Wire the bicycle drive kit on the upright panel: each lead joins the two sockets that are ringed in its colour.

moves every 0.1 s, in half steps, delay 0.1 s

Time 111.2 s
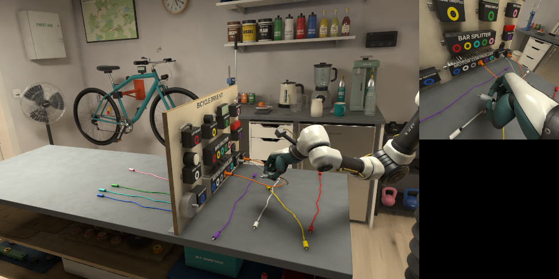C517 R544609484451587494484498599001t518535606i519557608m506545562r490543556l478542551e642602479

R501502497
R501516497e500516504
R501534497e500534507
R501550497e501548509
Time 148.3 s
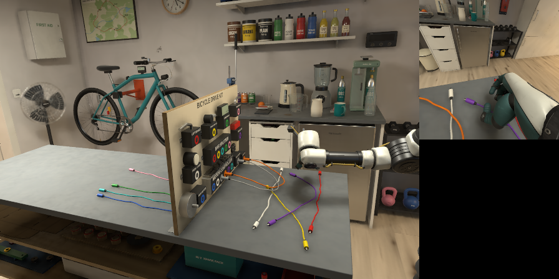C517 R594626545474587541585500553012t518528606i518566608m507544574r490540565l479539559e658594482

hold
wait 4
R499496498
hold
hold
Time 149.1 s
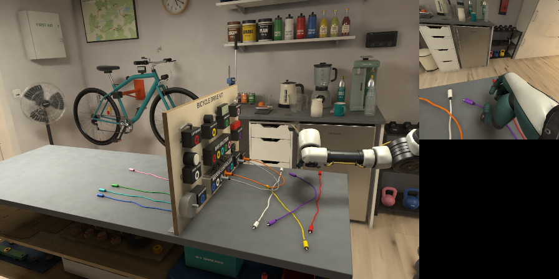C517 R594625545474587541585500553012t518527606i518566608m507544574r490540566l479539560e659593483

hold
R491510512
R480522528500502500500
R473532537
R471534538500502500500
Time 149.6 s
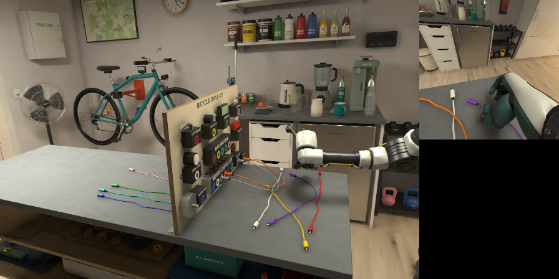C517 R592628549475588541585500553012t518527606i518566608m507544574r490540566l479539560e656594482

R477538532
R483538526
R492536514
R497528507
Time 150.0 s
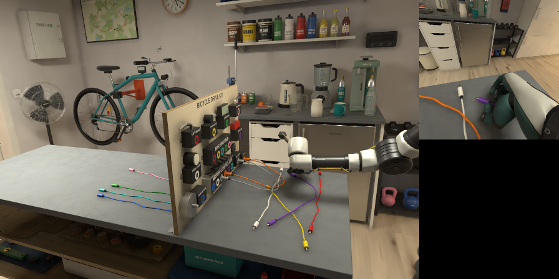C517 R587636555475588541585500552012t518527606i518566608m507544574r490540566l479539560e647593480

R501522497
R501518497
R501514497
R502508499
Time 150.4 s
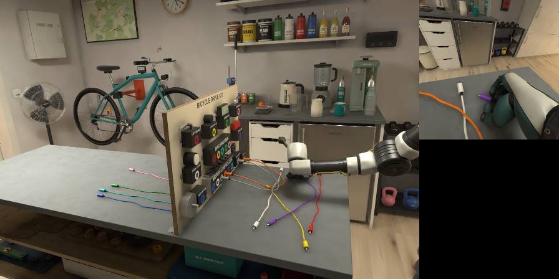C517 R587642555475588541585500552012t518527606i518566608m507544574r490540566l479539560e645594478

R501502497
hold
R501500497500502500500t500505500i500495500
hold
hold
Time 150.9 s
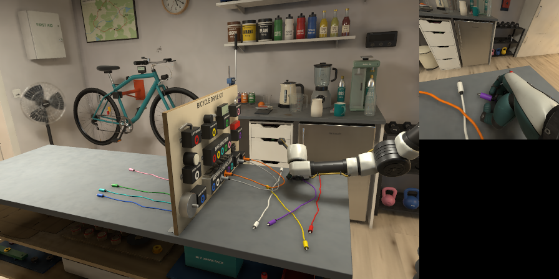C517 R587642555475587542586500552011t518528606i518565608m507544574r490540566l479539560e644594477

Ri500495500
Rt499502500
Ri500496500
Rt499503500i500496500
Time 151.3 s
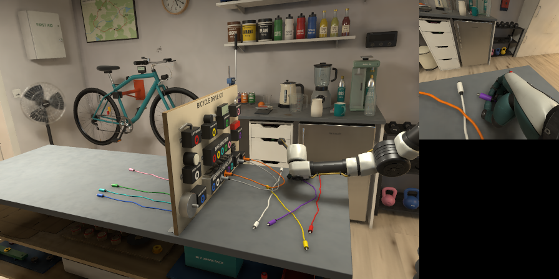C517 R587642555475587542586500551004t518533606i518559607m507544574r490540566l479539560e644594477

Rt500499500i500499500
Rt500501499i500498499m500500499r500500499l500500499
Rt500504498i501496498m500500497r500500497l501500497
Rt500505498i501495498
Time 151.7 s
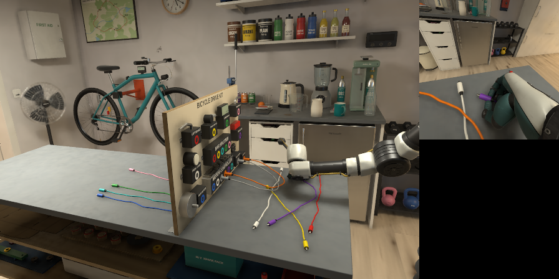C517 R587642556475587542586500551003t518533606i518558607m507544574r490540566l478539559e644594477

Rm500500497r500500497
R501498497t500506498i501494498m500500497r500500497l501500498
Rm500500497l500500498
Rm500500497r500500497l500500498
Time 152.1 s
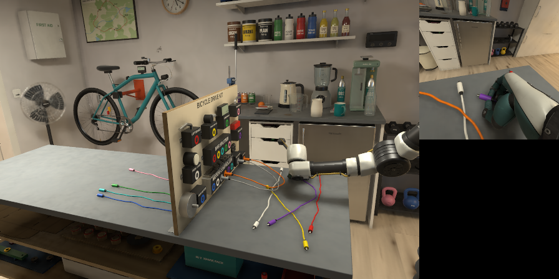C517 R587643556475587542586500551001t518534605i519557607m507544570r491540562l479539556e644594477

Ri501494497m500500497r500500497l500500498
R501494497t501509496i501491495m500500497l500501498
R501488497t501510495i502490494m500500497r499501498l500501498
R501476497t501509496i502491495m500500497l500501498
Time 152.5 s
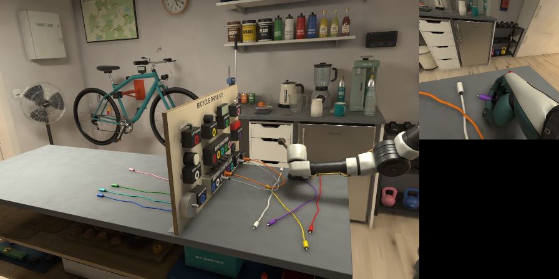C517 R587642555475587542586500551001t518535606i519557608m507544566r491540559l479540553e644594477

R502466499t501506498i501494497m500501498r500501498
R498452497503498501500t501505499i500495498m500501498r500501499l500501499
R496440493504498500500l500501499
R488424484510496501500t501505498r500502499
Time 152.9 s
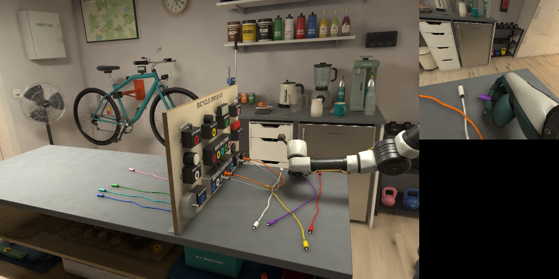C517 R587637555475587542586500552001t518534606i519557608m507545563r490541557l478541552e645593479

R479410477517494501500
R473400470524492504500
R471394464526492505500t501506497i501494496
R471390459526492505500t501507497i502493496r499500500
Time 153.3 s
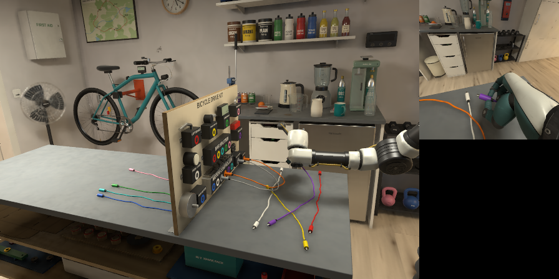C517 R583621552472582550584495555001t518534606i518557608m507545563r490543556l478541551e647593479

R472390456526492505500t501508496i502492495
R474390457527492507500t501510495i502491495
R479390457526492508500i501490494
R482390455526492508500t501511495i501489494
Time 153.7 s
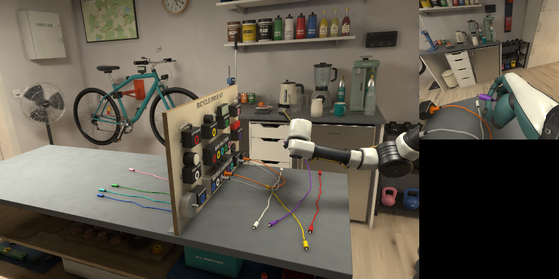C517 R577599545466571562581488558001t518535606i520557608m507545563r490543556l478541551e645595476

R484390454524492509500
R485388451523494507500t502511495
R488390453521496508500
R492390451520498509500
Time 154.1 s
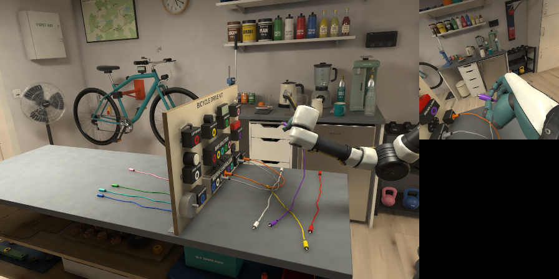C517 R574577536459558570579483560001t517535606i519556608m507545563r490543556l478541551e640595473

R495390452518498510500
R495390449515498510500
R498390450512500509500
R497388448509502511500
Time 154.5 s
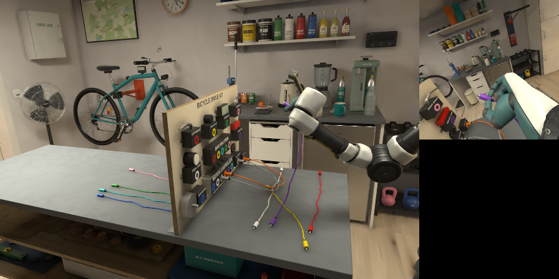C517 R572556527455547576579481559001t518535606i519556608m507545563r490543556l478541551e630594467

R493388449508504514500
R484390446507504515500
R477394446504504514500
R471400447502504515500
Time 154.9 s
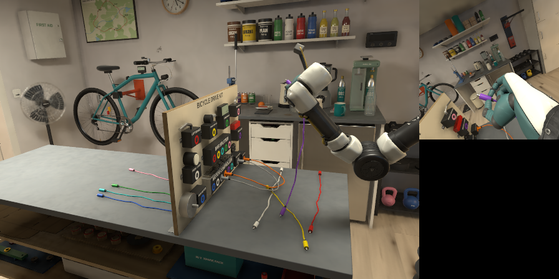C517 R570534517453539579582485556001t518535606i519556608m507545563r490543556l478541551e614586459

R468408451501504513500
R473422458500504512500
R477436465499502510500
R483448471501502509500
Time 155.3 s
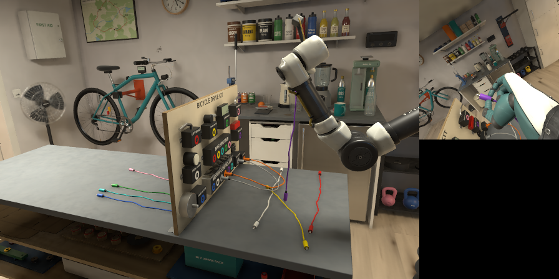C517 R564516508452535581584492553001t518535606i519556608m507545563r490543556l478541551e599573448

R485456474500500507500t502509496i502491495
R491468482500500504500t501506498i501494497
R496482489t501504498i500495497
Ri500495497
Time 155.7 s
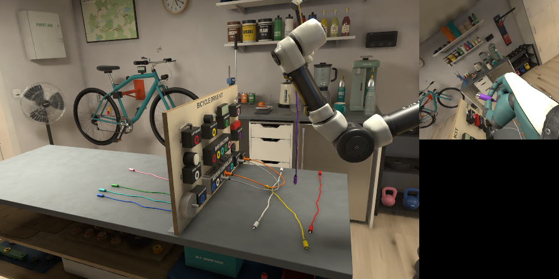C517 R561508504451533581585496553001t518535606i519556608m507545563r490543556l478541551e593566444

Rt501505498
hold
hold
hold
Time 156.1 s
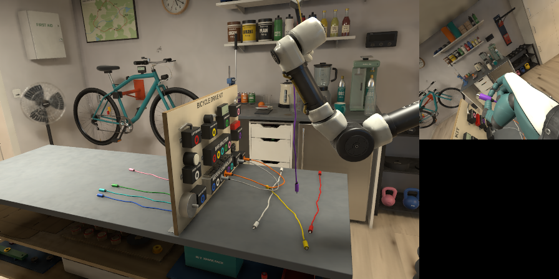C517 R560508503451533581585496553001t518534606i519556608m507545563r490543556l478541551e593565443

R504496495
hold
R505498497
hold
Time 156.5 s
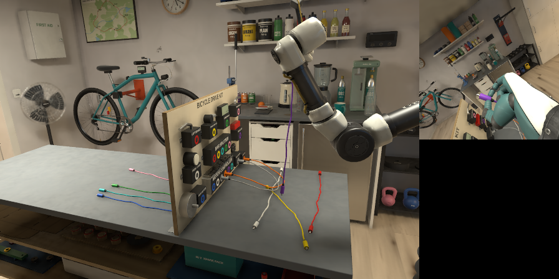C517 R560507503451533581585496553001t518534606i519556608m507545563r490543556l478541551e593565443

hold
R502496496
hold
B499498503
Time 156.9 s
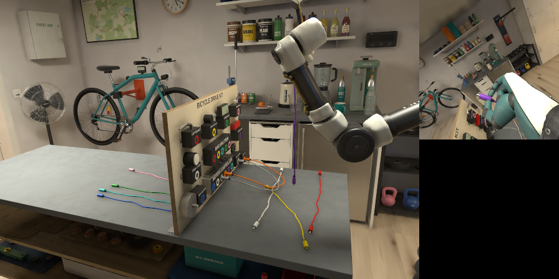C517 R561508503451533581585496553001t518534606i519556608m507545563r490543556l478541551e593566443

B496493512
B492484527
B488475542
B485467554
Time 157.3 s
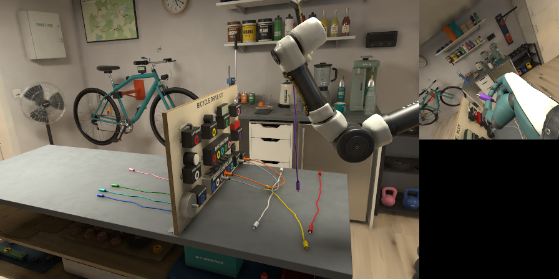C517 R558508501449533579583496555001t518534606i519556608m507545563r490543556l478541551e593566444

B483462561
B482460564
B483461564
B485466557
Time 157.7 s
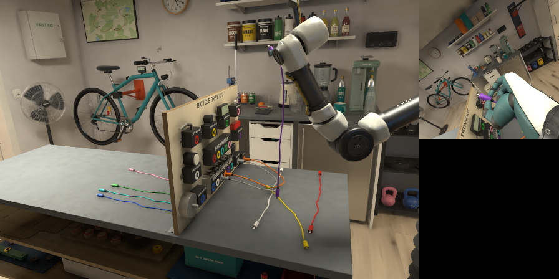C517 R549508497436533570573496568001t518534606i519556608m507545563r490543556l478541551e593566445

B487471548
B490479535
B494488520
hold
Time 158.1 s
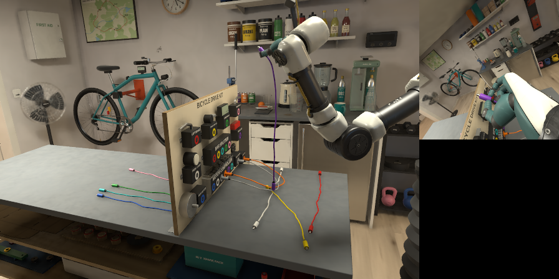C517 R541508492427533560563496578001t518534606i519556608m507545563r490543556l478541551e592566445

hold
hold
hold
hold
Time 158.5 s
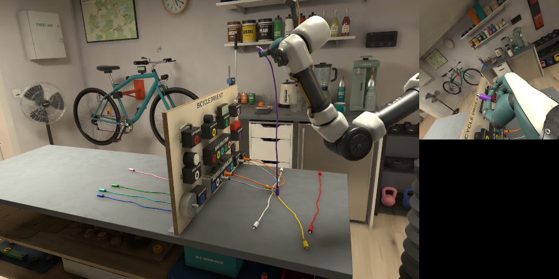C517 R540508490426533559561496579001t518534606i519556608m507545563r490543556l478541551e592566445

hold
hold
hold
hold
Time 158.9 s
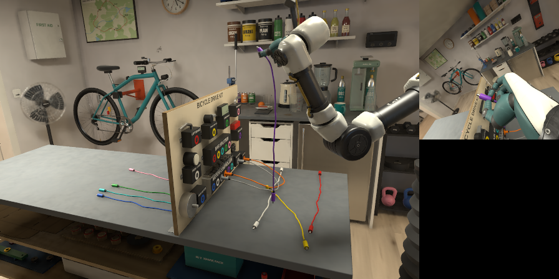C517 R540508491426533559562496579001t518534606i519556608m507545563r490543556l478541551e592566446

hold
hold
R495506491499496498500
R486516485498492497500
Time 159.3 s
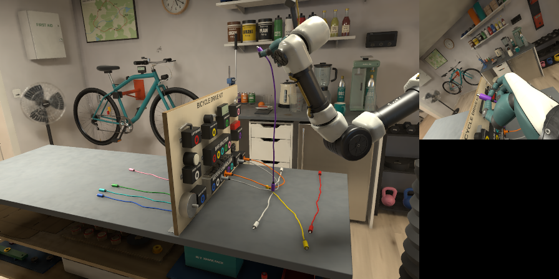C517 R540508491426533559562496579001t518534606i519556608m507545563r490543556l478541551e592566446

R480530482499490494500
R480540486499488494500
R485558498499484491500
R489572509498482489500
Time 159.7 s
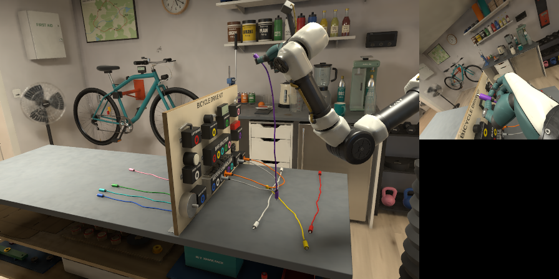C517 R536514488424536554556495582001t518534606i519556608m507545563r490543556l478541551e594569445

R496584528500480488500
R501590544499482487500
R510586564501484486500
R517576576502486487500t501506497i501495497
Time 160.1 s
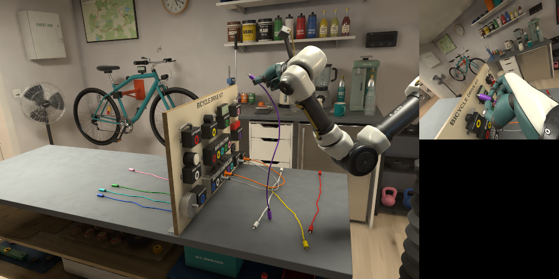C517 R534530493421542544545491589001t518534606i519556608m507545563r490543556l478541551e601581453

R522570583502488487500t501507497i501494497
R523568584503492486500t502508496i502493496
R521566585502494485500t502509496i502492496
R519564586502496485500t502510495i502491494
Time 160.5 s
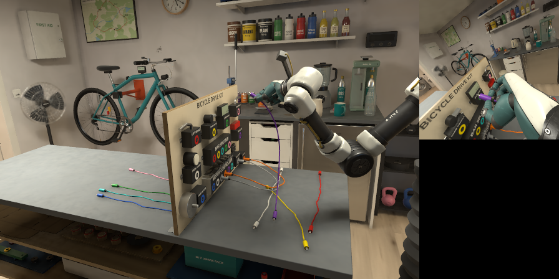C517 R537546509421549538536486592001t518534606i519556608m507545563r490543556l478541551e612591476

R519564586499498482500t501511495i501489494
R519564586496500481500
R519564586495502480500
R519564586494506478500i502490494
